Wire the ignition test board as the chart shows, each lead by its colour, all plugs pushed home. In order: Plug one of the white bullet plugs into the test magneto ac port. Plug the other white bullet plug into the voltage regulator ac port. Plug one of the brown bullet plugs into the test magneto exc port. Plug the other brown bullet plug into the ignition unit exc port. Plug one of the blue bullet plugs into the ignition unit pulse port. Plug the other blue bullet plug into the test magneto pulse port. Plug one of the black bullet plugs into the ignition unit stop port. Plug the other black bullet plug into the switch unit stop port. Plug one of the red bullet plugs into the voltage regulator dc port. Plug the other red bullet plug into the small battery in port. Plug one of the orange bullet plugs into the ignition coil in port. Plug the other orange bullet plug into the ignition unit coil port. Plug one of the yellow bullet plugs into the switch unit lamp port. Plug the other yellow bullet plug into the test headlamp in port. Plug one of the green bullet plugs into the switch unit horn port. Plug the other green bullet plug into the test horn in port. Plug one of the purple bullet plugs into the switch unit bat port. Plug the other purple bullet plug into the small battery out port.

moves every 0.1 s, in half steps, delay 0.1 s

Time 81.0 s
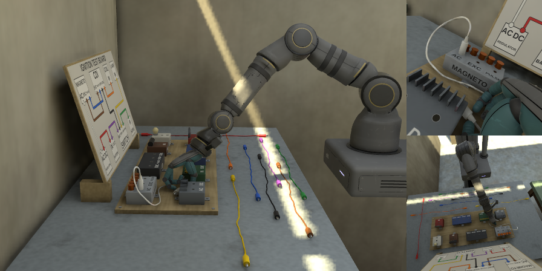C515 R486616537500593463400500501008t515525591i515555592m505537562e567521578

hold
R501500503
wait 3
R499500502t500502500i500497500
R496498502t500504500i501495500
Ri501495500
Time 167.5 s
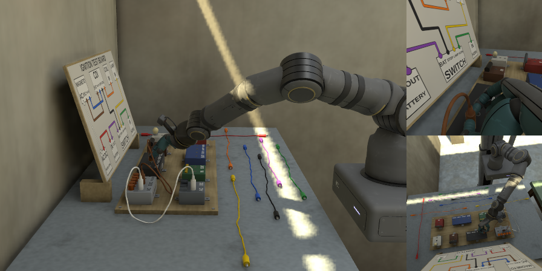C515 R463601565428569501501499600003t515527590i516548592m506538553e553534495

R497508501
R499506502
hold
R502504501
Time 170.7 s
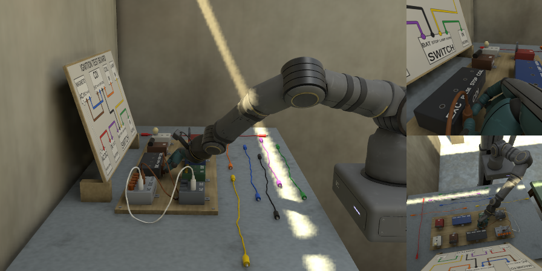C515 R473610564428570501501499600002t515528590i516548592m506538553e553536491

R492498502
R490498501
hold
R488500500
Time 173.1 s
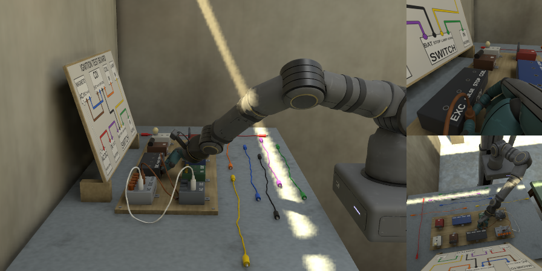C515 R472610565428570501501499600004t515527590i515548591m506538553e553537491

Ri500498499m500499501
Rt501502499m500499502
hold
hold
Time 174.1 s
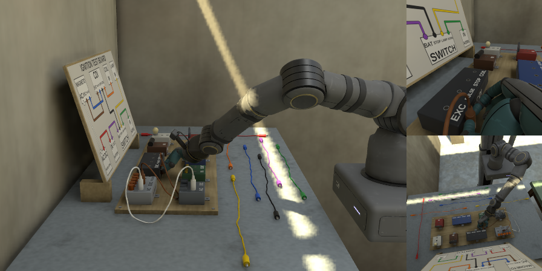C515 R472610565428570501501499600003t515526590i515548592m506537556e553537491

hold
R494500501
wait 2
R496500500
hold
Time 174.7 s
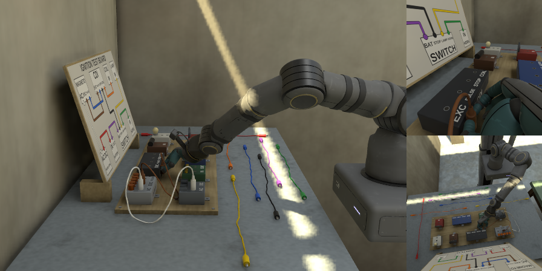C515 R471610565428570501501499600004t515526590i515548592m506537556e553537492

hold
Rt501506498i501495497m500500501
Rt502511495i502490494
Rt502516492i503486491m500500499
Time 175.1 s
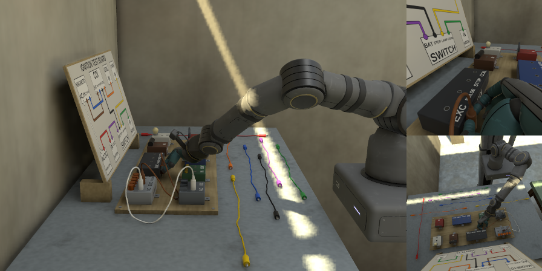C515 R471610565428570501501499600003t515527590i515548592m506537557e553537492

Rm500500498
hold
Rm500500498
Ri503485491
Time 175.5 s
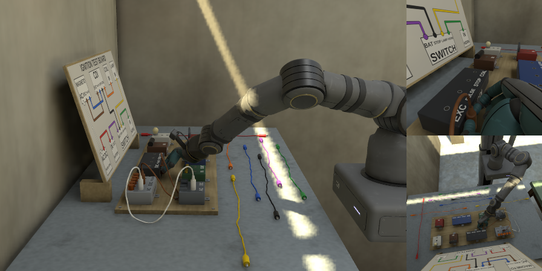C515 R471610565428570501501499600003t515527590i516548592m506537555e553537492

hold
Rm500501499
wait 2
R498500499
R503500499
R506496499
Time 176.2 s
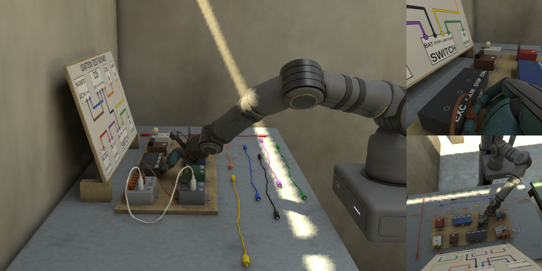C515 R471610565428570501501499600003t514527590i515548592m506538553e553537492

R507490500
R507476500
R506462502
R503446502
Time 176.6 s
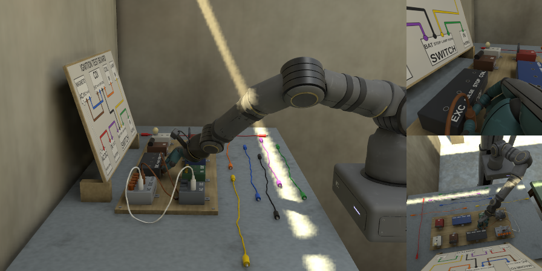C515 R472609564428570501501499600003t514527591i515548592m506538553e553535491

R502436501
R502446501
hold
hold
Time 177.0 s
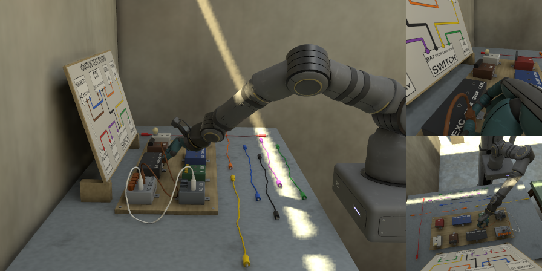C515 R473601564428570501501499600003t515527591i515548592m506538553e556529492

hold
hold
hold
hold
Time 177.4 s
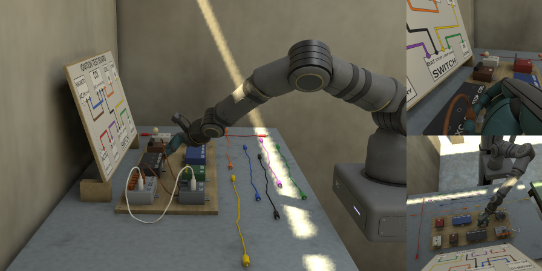C515 R473599565428570501501499600003t515527591i515548592m506538553e556527492

hold
R499474502
R501446503
R505412503501500503500
R510404506500500504500
R516446508500500507500
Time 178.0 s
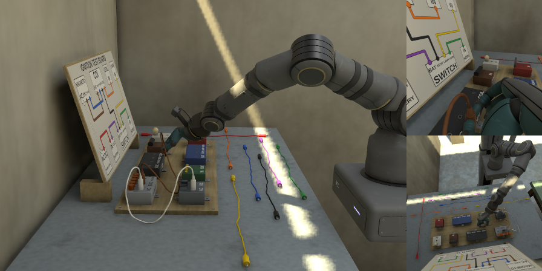C515 R473593565428570501501499600003t515527591i515548592m506538553e558523492

R517504511500500507500
R510554511
R497574508500500504500
R491566506
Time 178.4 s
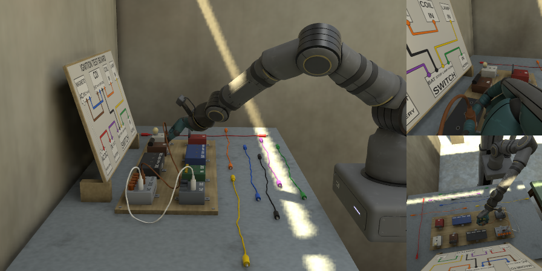C515 R475588566426567501501499600003t515527591i515548592m506538553e560520492

R489548502
R493528500
hold
hold
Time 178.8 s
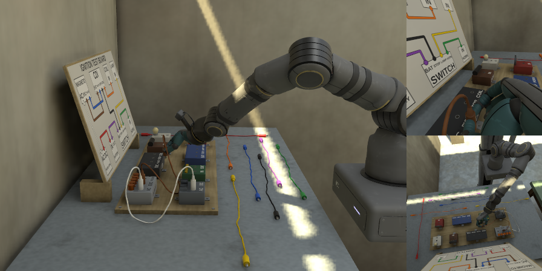C515 R474597566425566501501499600003t515527591i515548592m506538553e556526493

hold
hold
R478500498
R457502494
R439506492502498501500
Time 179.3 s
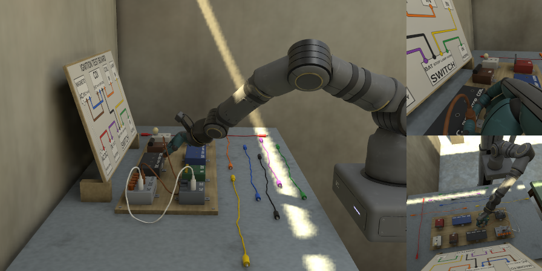C515 R473598566425566501501499600003t515527591i515548592m506538553e556527493

R437512491
R453516492
R472518496
R487516499
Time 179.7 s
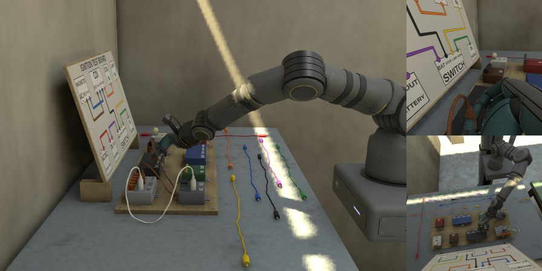C515 R465599565425566501500499600003t515527591i515548592m506538553e553534494

R496512500
R497510501
R500506500
hold
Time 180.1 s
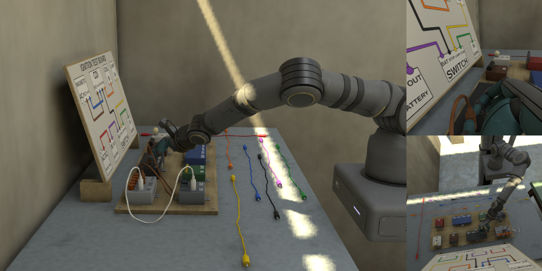C515 R462602565425566501500499600003t515527591i515548592m506538553e552536494

R502504501
Rt502512494i503489492m500500499
Rt501507497i501493495
hold
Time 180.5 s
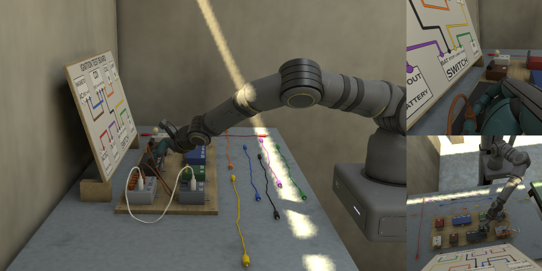C515 R463603565425566501500499600004t515527591i515548592m506538553e552537494

hold
hold
Rt501510496i502491495
Rt501513494i503489493
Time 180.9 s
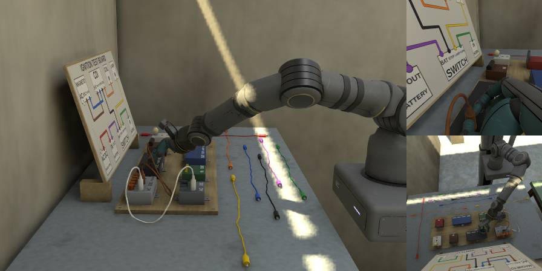C515 R463603565425566501500499600004t515527591i515548591m506538552e552537494

R500502500t501515493i503487492
R500504500t501516492i503486491
R500506500t501518490i503484489
R500508500t501520488i504483487
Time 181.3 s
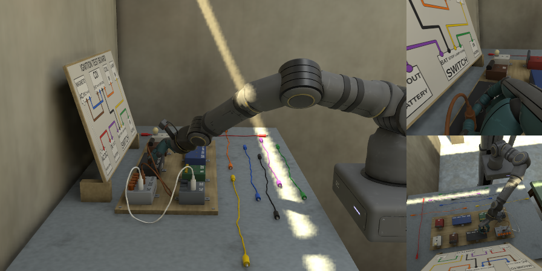C515 R463603565425566501500499600003t516527591i515548592m506538552e552537494

R500510500t502521487i504481486
R499510502
hold
hold
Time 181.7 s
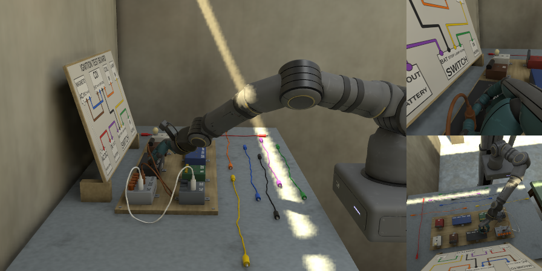C515 R463603565425566501500499600003t516527591i516548592m506538552e552537494

R500508500
hold
hold
R497504501t500512494i502489494
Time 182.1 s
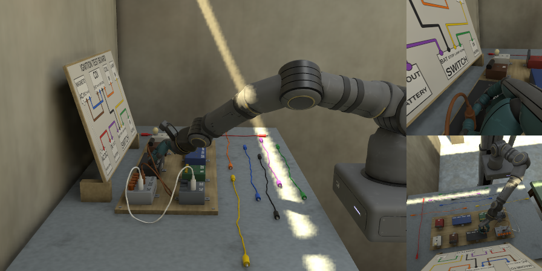C515 R463604565425566501500499600003t516527591i516548592m506538552e552538494

R497502501t499500500i500499500
R497500501t500499500i500501500
R499498502501498498500t500498500i500502500
R499494502501492487500t500497500i500503500
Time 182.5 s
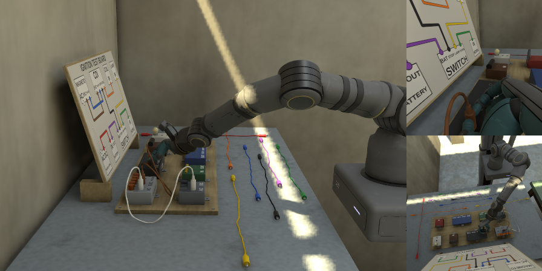C515 R463604565425566501500499600005t516526591i515549592m506538552e552538494

R499492502503486473500t500497500i500503500
R499488502506482461500t500496500i500504500m500500501
R499486502506480457500t499499500i499504500m500499504e507450564
R499484502507478452500t499501500m500498506e508456566
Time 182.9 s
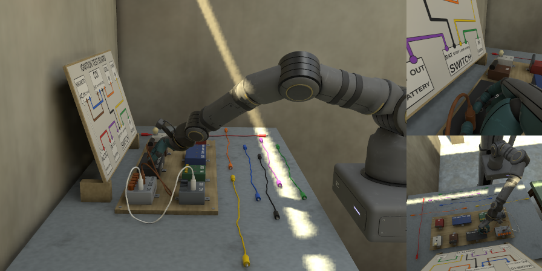C515 R463603565434575498493497600010t516522591i515553592m506538553e552534498

R498482503507478452500m500499506e508464569
R496480502507478452500m500500505
R496482502506478454500m500501504
R497482501506478454500
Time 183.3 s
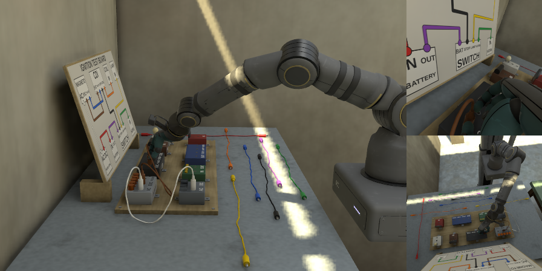C515 R463602564452588495483497598009t515524591i514555592m506536559e553528507

R499482502505480456500
R499486502503484466500
hold
R502496501501496491500
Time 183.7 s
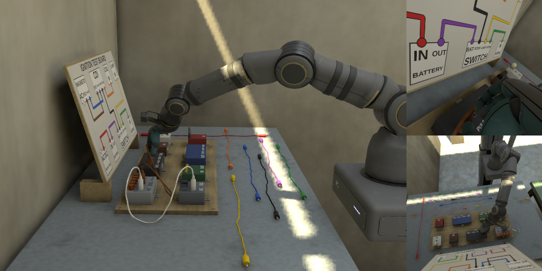C515 R463599565476597494471499596010t515524591i514555592m506537562e553529514

hold
hold
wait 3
R497500501t500505500i501495500
R496500500
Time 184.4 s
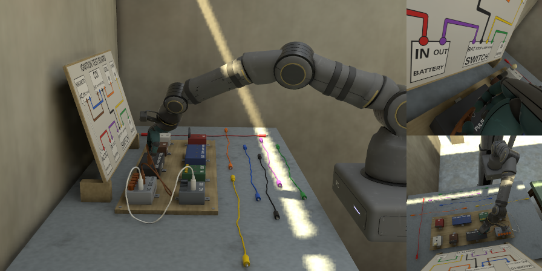C515 R464599565479597494470500595010t515524591i514555592m506537562e553530515

Ri501495500
Ri501495500
Ri500495500
Rt499502500i500495500
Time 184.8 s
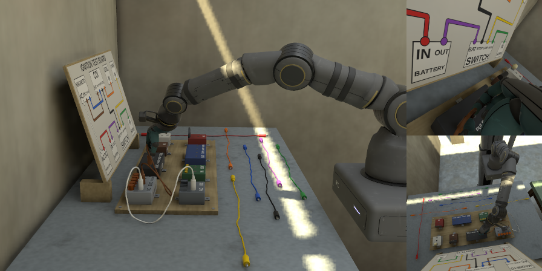C515 R463599564479597494470500595002t515529591i516549592m506537562e553530515

R502500501t499503499i500495499
Rt500500499i500499499
R504504500t501509495i502491494m500500499
R502506501t503518489i504483488m500500497
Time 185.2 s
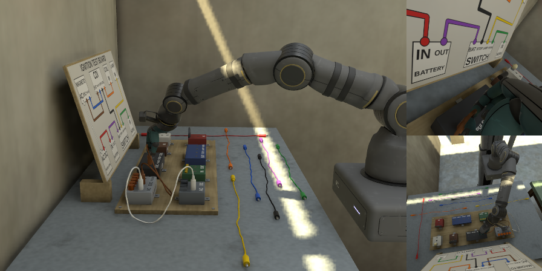C515 R463599564478597494470500595000t514529591i516545592m506537562e553530515

R502508501t504524483i506479482
R500510500m500500497
R500514500m500500497
R500516500
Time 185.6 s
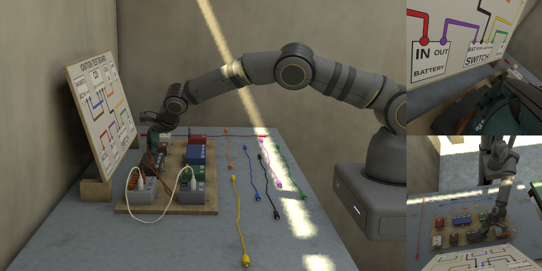C515 R463599565478597494470499595000t515530591i516545592m506537559e553530515

R502518501i506478481m500500497
R502520501
R502522501
R500524500m500500498
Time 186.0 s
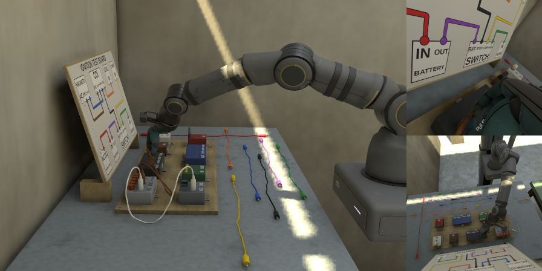C515 R463600565478597494470499595000t515530591i516545592m506537556e553530515

hold
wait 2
R500512500m500501499
R500508500500500500500t503518489i504485488m500500501
R500504500t501504497i501499496m499500505
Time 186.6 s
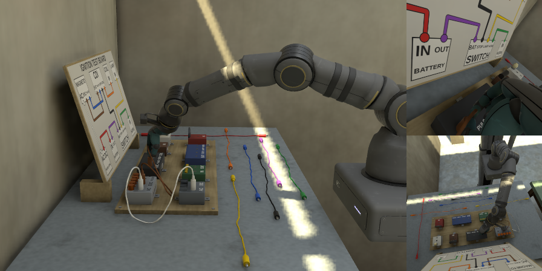C515 R463601565478597494470499595000t515530591i516545592m506537553e553531515

R500500500t500493500i499511499m499499509
R505494503t499491501i498512500
R515484507t499489502i498512501
R529470511t500495501i499504501
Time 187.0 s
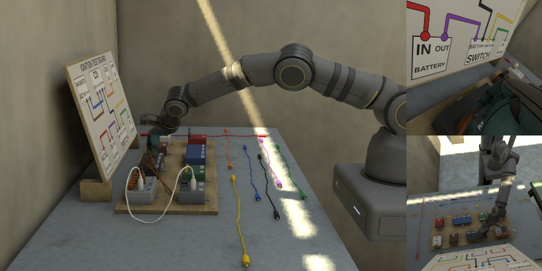C515 R463601565478597494470499595006t515526590i515553591m505536561e553530515

R539454517503498499500t500499499
R546430532509490494500t500501499
R551412547516480489500
R561414567523472482500
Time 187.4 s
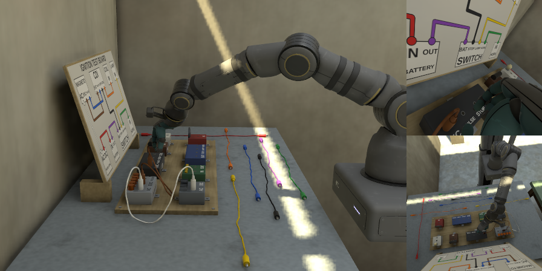C515 R468595567478597495469498595013t514521590i514557592m505537562e556523514

R571430583528466478500
R581454596529464476500
R585472601531462477500
R588484603531462477500
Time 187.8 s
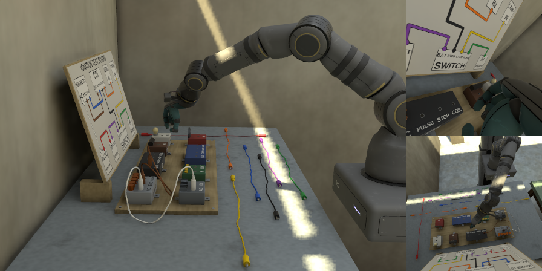C515 R478584578488599505454490588013t514521590i514557592m505537562e562513517

R590492605532462475500
R590496605532462475500
R592500606532464475500
R591502603531462477500
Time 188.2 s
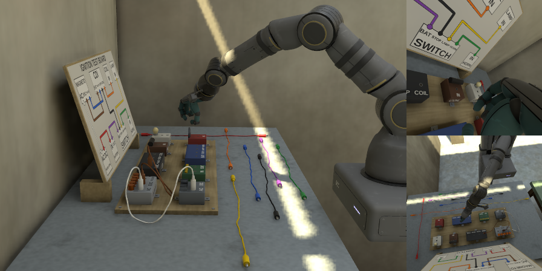C515 R490582592496598518438484577013t514521590i514557592m505537562e568508523

R591502603531462477500
R591502603531462477500
R590500605531462477500
R590502605531462477500
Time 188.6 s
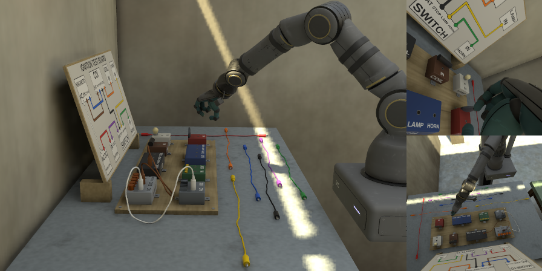C515 R506582611503593536420481557013t514521590i514557592m505537562e575506531

R592504606531464477500
R593510604533464478500
R591520603533462478500
R589536599531462477500e548532573
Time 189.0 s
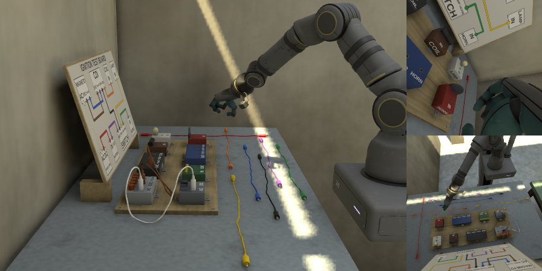C515 R519582627506585552409483537013t514521590i514557592m505537562e583506542

R583556593531462477500e533544568
R569580577531462477500e506556558
R554604560531462477500
R539618544527466479500
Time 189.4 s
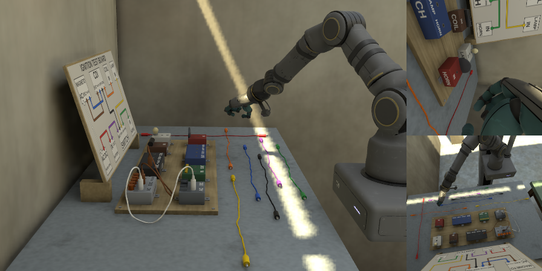C515 R532589642503575566402490516013t514521590i514557592m505537562e589511553

R528618530525472483500
R517596518
R511568509
R502538504504496498500
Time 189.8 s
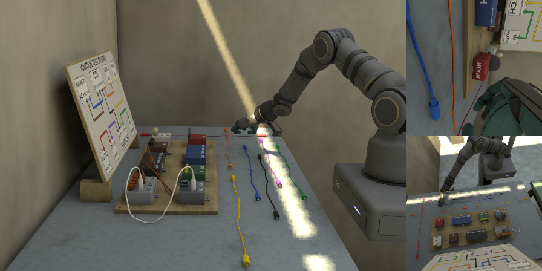C515 R537606649499566576400499499013t514521590i514557592m505537562e586523560

hold
hold
hold
hold
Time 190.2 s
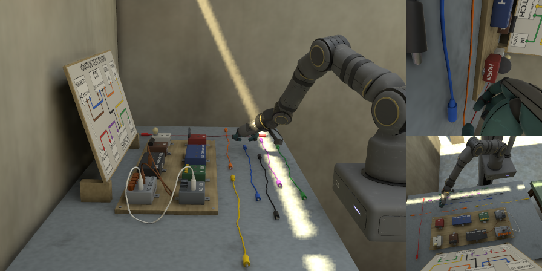C515 R538611649498564577400500497013t514521590i514557592m505537562e585526561

hold
hold
hold
R499498497
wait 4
R501510498500502500500
R503520499
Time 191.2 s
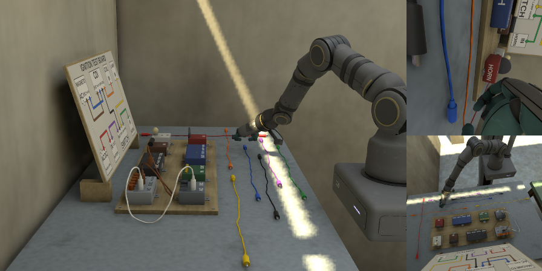C515 R538611649498564577400500498013t514521590i514557592m505537562e585526561

R504528498500504500500
R503530499
R501526498
R501524498501502498500
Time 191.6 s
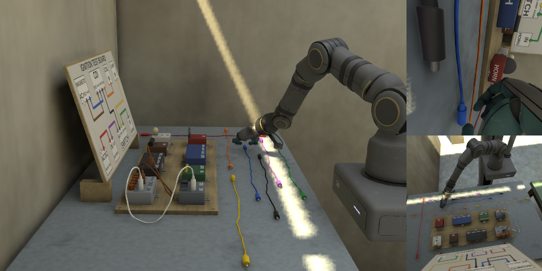C515 R538615649499564577400500499013t514521590i514557592m505537562e584528561

R498518499
R498514499
R498508499
hold
